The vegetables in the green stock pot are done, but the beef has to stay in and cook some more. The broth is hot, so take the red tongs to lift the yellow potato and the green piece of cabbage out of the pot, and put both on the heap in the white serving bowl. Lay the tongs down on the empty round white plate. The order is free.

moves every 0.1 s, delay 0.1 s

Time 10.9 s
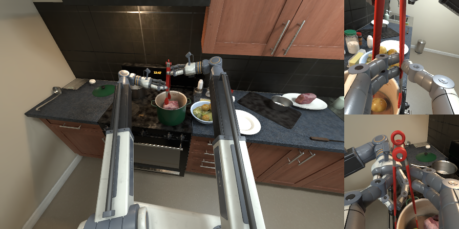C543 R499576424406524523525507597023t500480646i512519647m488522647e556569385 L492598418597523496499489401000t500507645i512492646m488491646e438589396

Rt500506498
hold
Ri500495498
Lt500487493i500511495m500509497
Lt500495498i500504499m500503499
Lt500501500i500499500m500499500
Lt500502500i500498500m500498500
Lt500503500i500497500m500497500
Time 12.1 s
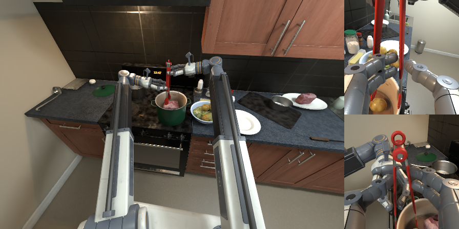C543 R499576424406524523525507597022t500481646i512519646m488522647e556569385 L492598418597523496499489401010t500513645i512486647m488486647e438589396

hold
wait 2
L490496499t500504500i500496500m500496500
L478494500t500513500i500487500m500487500
L467493502500498502500t500520500i500479500m500480500
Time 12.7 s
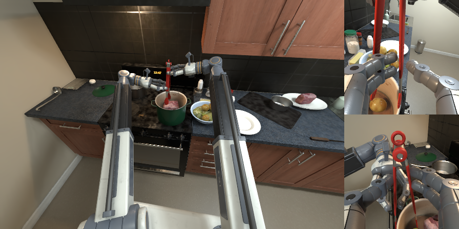C543 R499576424406524523525507597022t500481646i512519646m488522647e556569385 L490598418597523496499489401017t500518645i512484647m488484647e434588397

L462494504500495504500t500519500i500480500m500480500
L460496506499491508500m500487500
R501498499 L461499508498487511500
R506499502501503500500 L462500509497486513500
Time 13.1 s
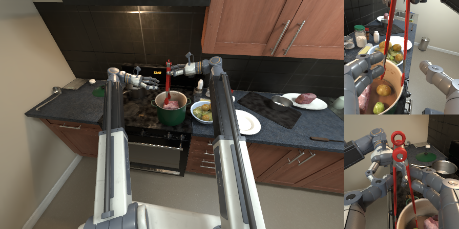C543 R499576424406524523525507597022t500481646i512519646m488522647e556569386 L474596421595530505509488401057t500538646i512463647m488463647e422582394

R511499507501506499500 L462501508497485514500
R516499511502509497500 L462500507497485514500
R518499513502510497500 L462500506497486513500
R517499512502510497500 L461500506497486513500
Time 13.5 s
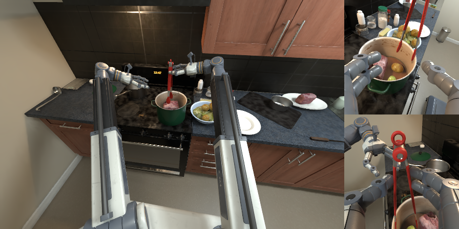C543 R504577428409526532534504594022t500481646i512519646m488522647e559568384 L458598425585548522531487406059t500539645i512462647m488462647e414574388

R513499509501508498500 L461501506497485513500
R507499504 L462501504496486513500
L465500503496487512500
R501498499 L472500502497489510500
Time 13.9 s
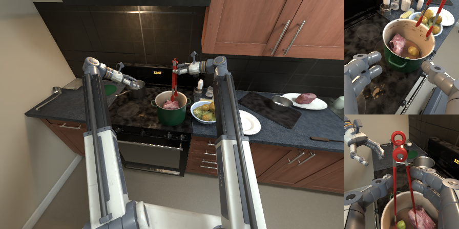C543 R508577432413527540542502591022t500481646i512519646m488522647e560568383 L441599428569563534551490415060t500539645i512462647m488462647e408567385

L479500501498492507500
L489499500499496504500
hold
hold
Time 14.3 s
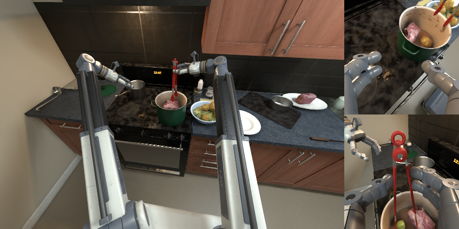C543 R509577432413527540542502591022t500481646i512519646m488522647e560568383 L434600429560570538560492420060t500539645i512462647m488462647e407565384

hold
hold
hold
L501498498
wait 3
R493506498
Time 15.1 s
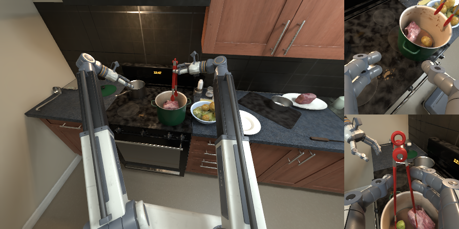C543 R509577432413527540542502591022t500481646i512519646m488522647e560568383 L434600428560570538560492420060t500539645i512462647m488462647e407565383

R485514498
R476523498500500499500
R471529498
R469536497
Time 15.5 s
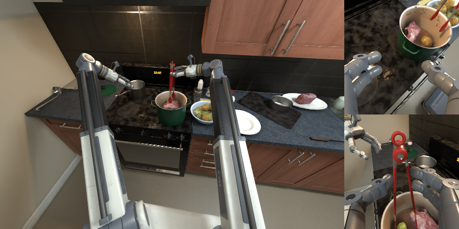C543 R501584432413528540542502591022t500481646i512519646m488522647e553575383 L434600428560570538560492420060t500539645i512462647m488462647e407565383

R472541497
R482546497i500496499m500494498
R493549498
R499546498
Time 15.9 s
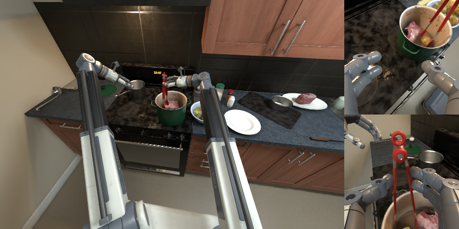C543 R492603431413528540542502591022t500481646i512519646m488522647e546592381 L434600428560570538560492420060t500539645i512462647m488462647e407565384

R501541498
R501535498
R501533499
R501528499
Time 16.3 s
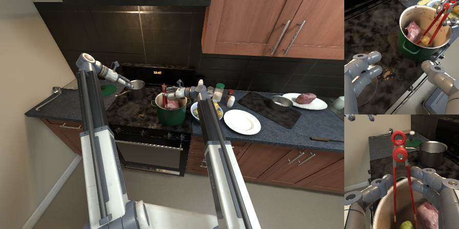C543 R491620431413528540542502591022t500481646i512519646m488521647e546606381 L434600428560570538560492420060t500539645i512462647m488462647e407565383

R500523498
R501513498
hold
hold
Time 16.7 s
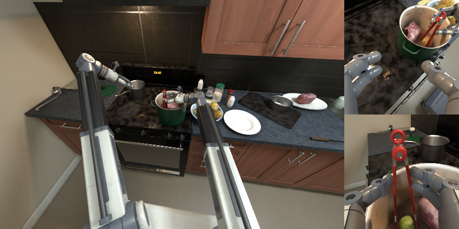C543 R492628431413528540542502591022t500481645i512518646m488521646e546611381 L434600428560570538560492420060t500539645i512462647m488462647e407565383

R500501500
Rt500507498i500495499
R500500499t500514495i500490497m500489497
R500499499t500520492i500486495m500485495
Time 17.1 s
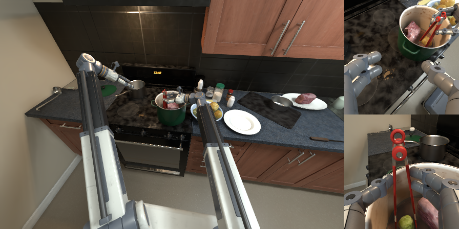C543 R492628431413528540542502591022t500481645i512518646m488521646e546611381 L434600428560570538560492420060t500539645i512462647m488462647e407565384

Ri500486495m500484495
Ri500485495
hold
hold
